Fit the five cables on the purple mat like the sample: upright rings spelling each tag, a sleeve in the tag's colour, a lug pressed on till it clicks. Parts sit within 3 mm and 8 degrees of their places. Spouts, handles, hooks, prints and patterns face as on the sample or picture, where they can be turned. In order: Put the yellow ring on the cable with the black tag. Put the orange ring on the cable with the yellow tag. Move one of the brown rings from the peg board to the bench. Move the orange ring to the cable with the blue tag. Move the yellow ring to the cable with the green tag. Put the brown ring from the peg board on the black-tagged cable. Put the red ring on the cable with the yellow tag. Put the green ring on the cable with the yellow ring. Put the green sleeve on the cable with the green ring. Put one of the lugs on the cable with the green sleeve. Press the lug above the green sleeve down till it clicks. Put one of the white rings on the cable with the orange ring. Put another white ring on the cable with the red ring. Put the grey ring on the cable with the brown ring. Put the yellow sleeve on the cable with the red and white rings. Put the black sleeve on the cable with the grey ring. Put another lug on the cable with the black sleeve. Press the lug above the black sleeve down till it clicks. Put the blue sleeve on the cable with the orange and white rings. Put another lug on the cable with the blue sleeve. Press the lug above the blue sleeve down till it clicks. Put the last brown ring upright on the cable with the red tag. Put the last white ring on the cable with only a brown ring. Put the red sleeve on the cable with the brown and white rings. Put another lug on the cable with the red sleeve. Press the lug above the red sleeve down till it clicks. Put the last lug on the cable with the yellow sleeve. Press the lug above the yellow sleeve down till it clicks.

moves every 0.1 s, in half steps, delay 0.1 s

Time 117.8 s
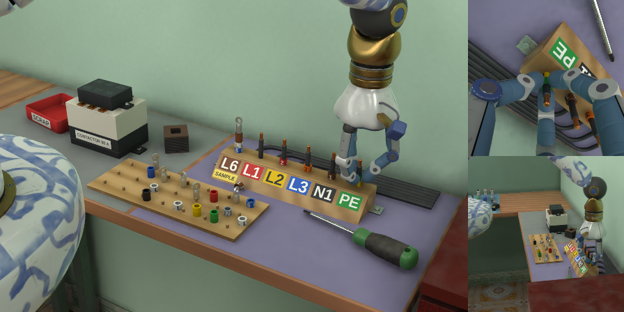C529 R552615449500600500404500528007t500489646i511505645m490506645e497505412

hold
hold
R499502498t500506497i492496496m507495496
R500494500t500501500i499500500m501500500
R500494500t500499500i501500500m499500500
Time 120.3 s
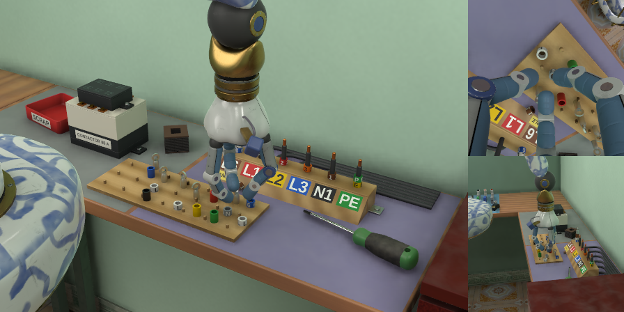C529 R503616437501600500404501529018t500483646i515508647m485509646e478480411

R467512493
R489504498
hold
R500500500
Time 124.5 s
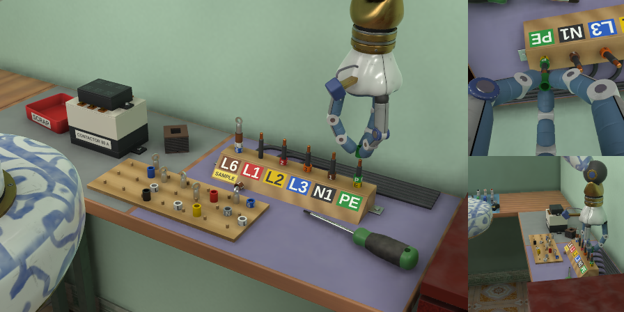C529 R551602450499600500467500595011t500486646i511506647m488507647e490497417

hold
Rm502500499
R498502501t500504499i495497498m506497498
R498506501t500507497i491495495m510495495
R498510501t500510495i488493493m512493493
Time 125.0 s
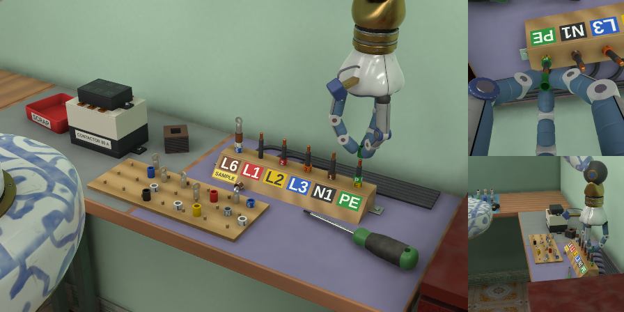C529 R551602449500600500468500595010t500486646i510506647m489507646e490498417

R498510501i488493493
R498512501
R500516500i488492493m512493493
R500520500
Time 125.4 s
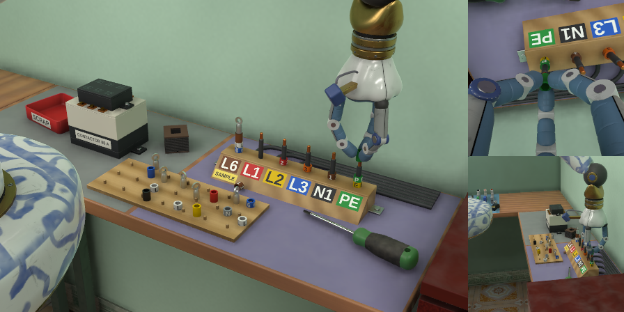C529 R551604450500600500468500595007t500488646i510505646m490506646e490499418

R500522500t500509495i487492492
R500524500t500511494i486492491m514492491
R500528500t500512494i484491490m515491490
R500524500
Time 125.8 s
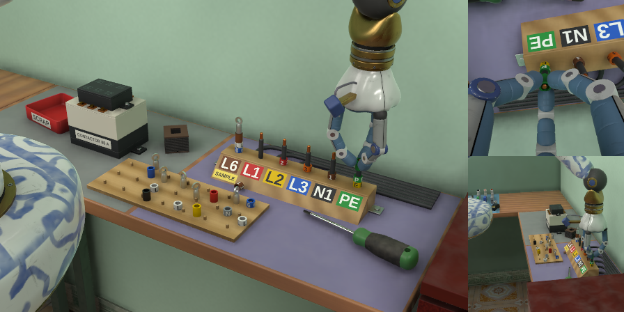C529 R551609450500600500468500595007t500488645i509505646m490506646e491501418

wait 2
Rt500509496i488493493m511493494
R500502500t500503499i496498498m504498498
R500500500t500499500i501500500m499500500
R500494500t500499500i501501500m499501500
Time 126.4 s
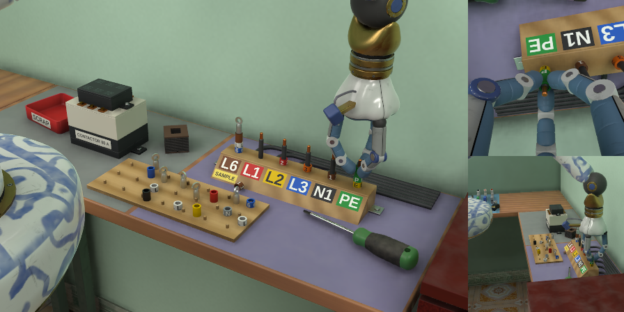C529 R551611450500600500468500595007t500487646i510505646m490506646e492503418

R500472500t500498500i501501500m499501500e488484503
R494448499i501501500m499501500
R476438499500508500500i502501500
R451446498500516500500t500499500i503502500m498501500
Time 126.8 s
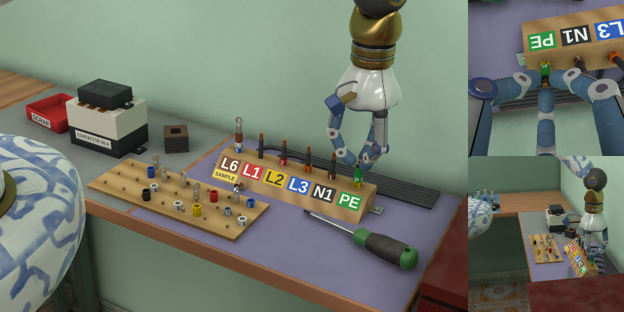C529 R551606450500600500468500595011t500485646i511506646m488507646e490499419

R421476498500524500500t500499500i503502500m498501500
R399506498498530501500t500498500
R389530497498534501500t500499501m498501501
R391542496498534501500t500499501
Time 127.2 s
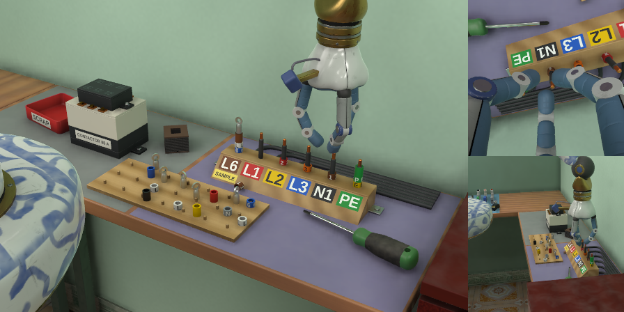C529 R536600449500600500483500599016t500484646i514508646m487508646e480487419

R392550495500534500500
R398552496500532500500
R415546497501524502500
R437536498499516503500
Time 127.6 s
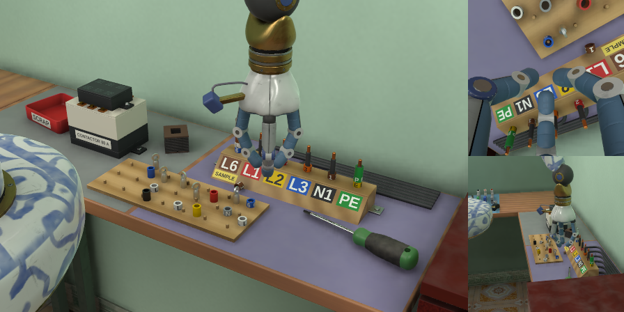C529 R514610448501600500508500600018t500483647i515508646m485509647e471483423

R464520499
R486508500
R500500500500500500500
hold
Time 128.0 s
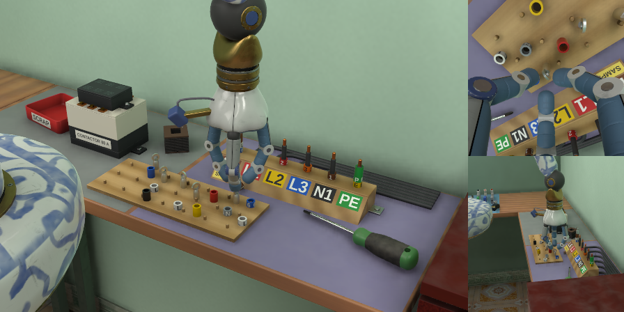C529 R505615448500600500515500599018t500483647i515508646m485509647e469484425

R500500500
R500510500
R500522500500498500500
R500528500
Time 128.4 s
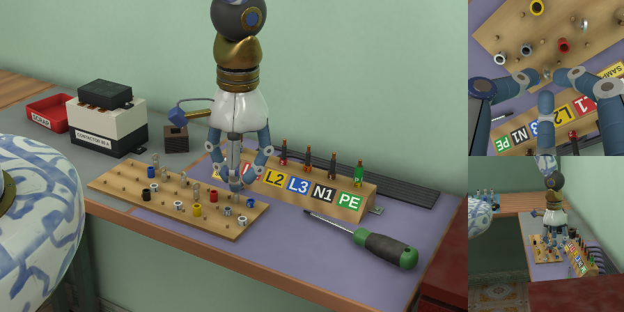C529 R505616448500600500515500599018t500483647i515508646m485509647e469484426

R500528500
R500522500
R498514501
hold
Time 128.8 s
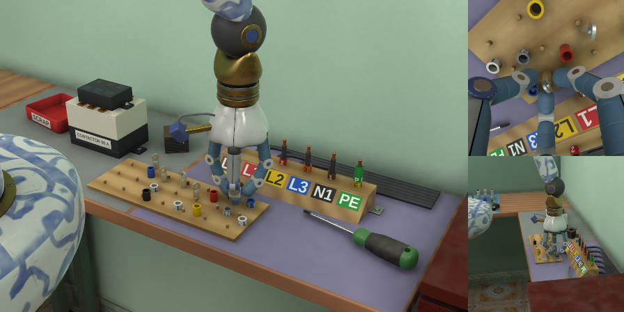C529 R505622448500600500514500599018t500483647i515508646m485509647e472488427

R500502500i501501501
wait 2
Rt500503500i500500501m502498500
R500502500t500506500i497499501m504497500
Ri497498501m505497500
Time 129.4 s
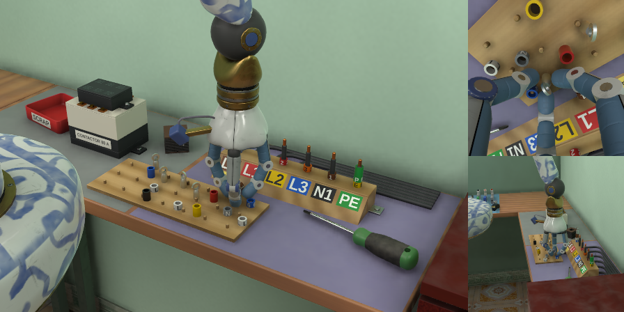C529 R505622448500600500514500599015t500484647i513507646m486508647e472489428

Rt500506500i497498501m505497500
Ri496498501m505497500
Rt500502499i499500500m502499499
Ri499499499
hold
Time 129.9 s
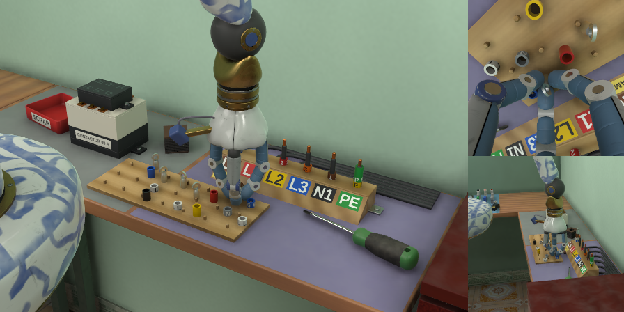C529 R505622448500600500514500599007t500489647i510506647m490506647e472489428

hold
hold
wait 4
R500496500
R500492500
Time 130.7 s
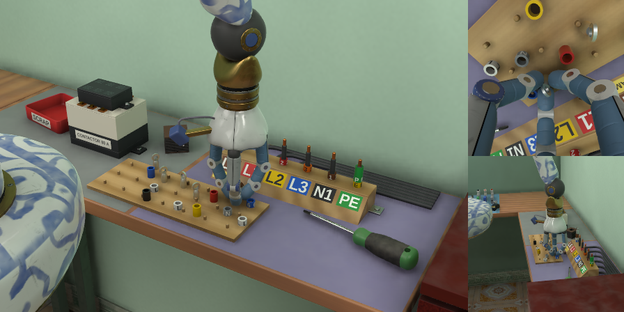C529 R505622448500600500514500599007t500489647i510506647m490506647e472489428

R502486499
R512480500500492500500
R524474501500484500500
R534476502500474500500
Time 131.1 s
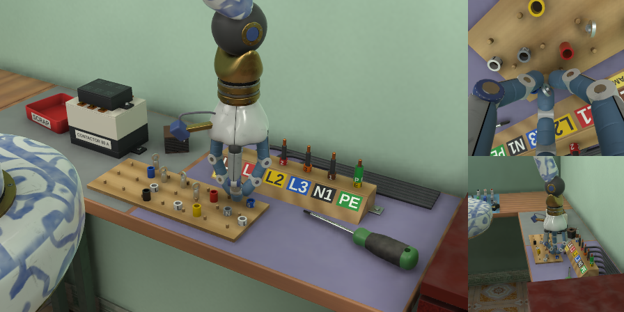C529 R506620448500600500512500599007t500489647i510506647m490506647e471487427

R536480501500466500500
R536482501500462500500
R536482501500460500500
R537484502500460500500e516502488
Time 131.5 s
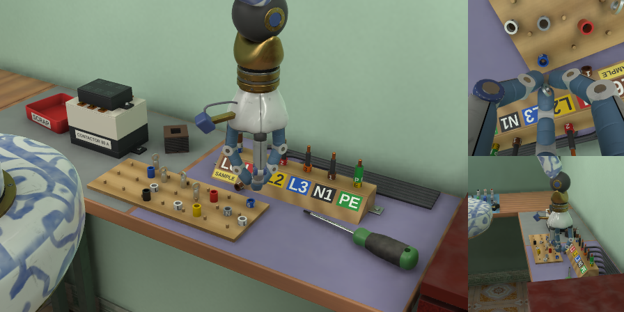C529 R513615448500600500490500599007t500489647i510506647m490506647e474486423

R538484500500462500500e516504488
R536484501500462500500
R537484502500460500500
R537484502500460500500
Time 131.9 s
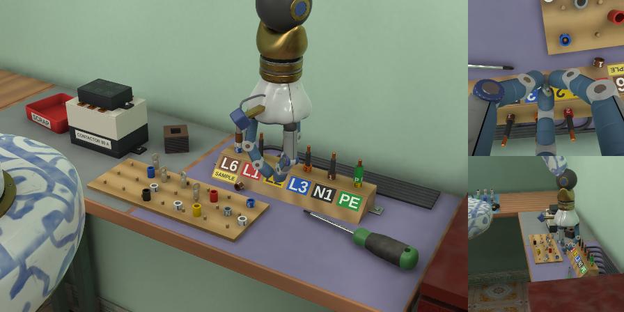C529 R521612448500600500462500593007t500489647i510506647m490506647e478487420

R538486500500462500500
R538486500500462500500
R537486502500460500500
R537486502500460500500
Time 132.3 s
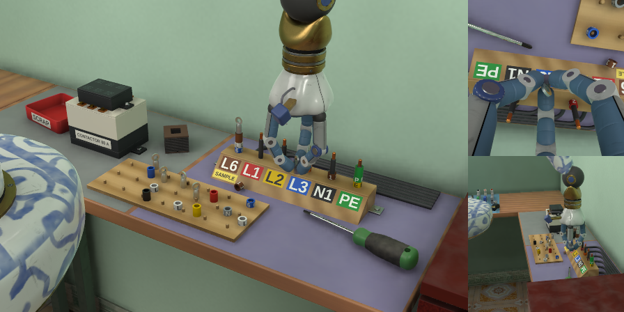C529 R529609449500600500438500578007t500489647i510506647m490506647e483488416

R538486500502460499500
R538486500502462499500
R537486502500462500500
R537486502500460500500
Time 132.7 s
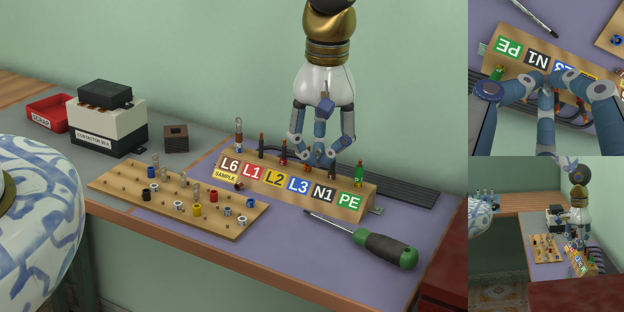C529 R537606449500600500418500557007t500489647i510506647m490506647e487490413

R538488500500460500500
R539488501500462500500
R539490501500464500500
R539494501500470500500
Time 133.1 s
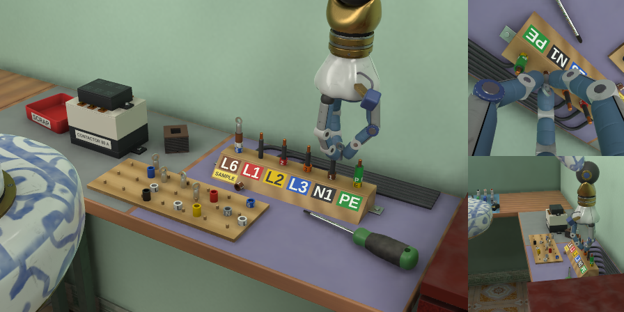C529 R544603449500600500405500532007t500489647i510506647m490506647e491494410

R536496501502480499500
R523498499502490499500
R509500499
hold
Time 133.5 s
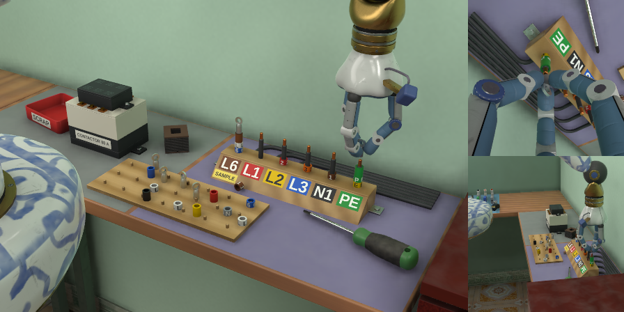C529 R551602450500600500401500517007t500489647i510506647m490506647e495498409

hold
R500502500
R502506499
R502508499
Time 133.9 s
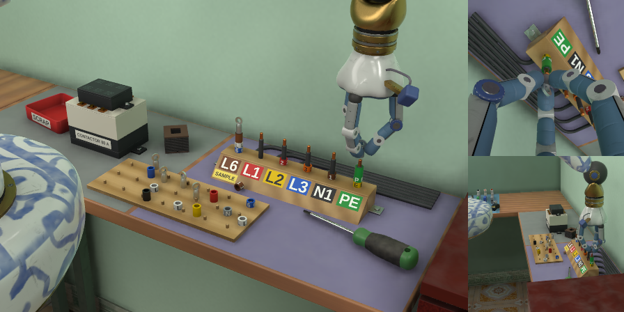C529 R552603450500600500401500516007t500489647i510506647m490506647e495498409

R500510500
R498512501
R500514500
R500510500
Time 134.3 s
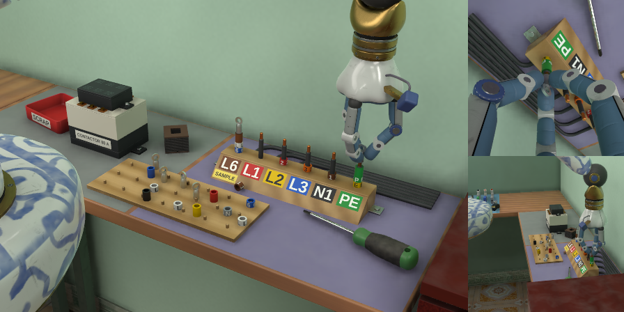C529 R552605450500600500401500517007t500489647i510506647m490506647e496499409

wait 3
Rt500501500m501500500
Rt500499500i499500500m500500501
Ri501501500m499500500
Rt500498500i502501500m498501500
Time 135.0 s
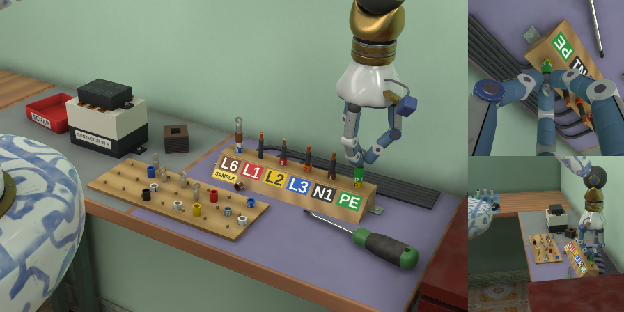C529 R552606450500600500401500517008t500488647i511506647m490506647e496500409

Rt500498500i503501500m497501499
Rt500497500i503502500m497502500
Rt500496500i503502500m496502500
hold
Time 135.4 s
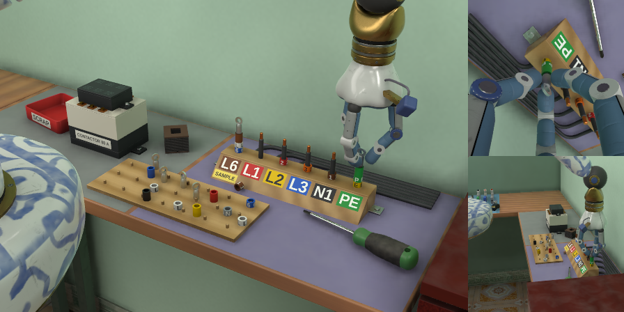C529 R552606450500600500401500517013t500486647i513507647m487507647e496500409

hold
hold
R500498500
R500496500
R500490500498508501500
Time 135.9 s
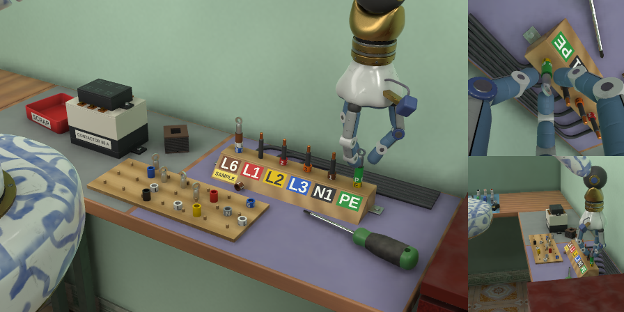C529 R552606450500600500401500517019t500483647i515509647m485509647e496500409

R500482500498522501500
R500478500500532500500
R499480498500536500500
R499482498500538500500
